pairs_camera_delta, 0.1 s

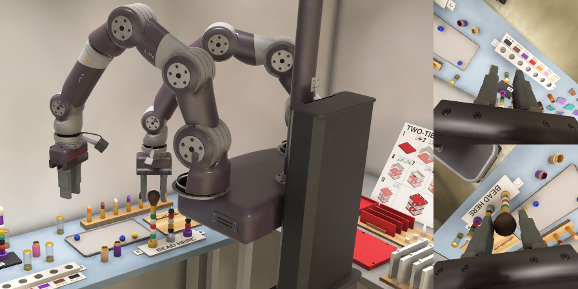R -176 144 1815, -5 94 33, -99 -1 -13, 42. L -366 116 1630, -4 94 33, -40 28 -87, 26. Base. Camera 902, 5 -94 -33

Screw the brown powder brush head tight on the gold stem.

R: position x=+0 y=+0 z=+0 rotation rx=+1.4 ry=-25.9 rz=-9.1 | L: position x=+0 y=+0 z=+0
